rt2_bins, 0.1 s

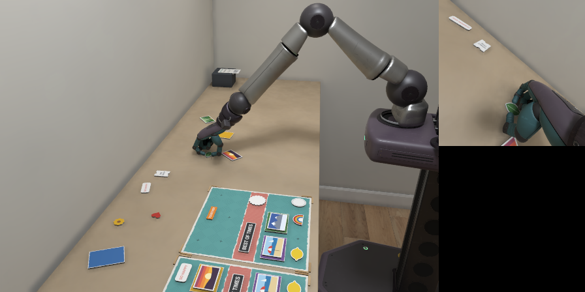R 674 145 776, 0 0 -100, 99 14 0, 11, tips 17 28 107, 18 64 108, 6 44 70, -10 40 62, -21 39 56. Base. Camera 169 1287 1439, 33 -83 -45, -93 -37 -2

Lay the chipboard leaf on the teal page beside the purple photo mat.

0 128 128 131 128 128 128 255 127 129 127 128 127 127 128 128 127 128 128 127 129 129 127 128 128 128
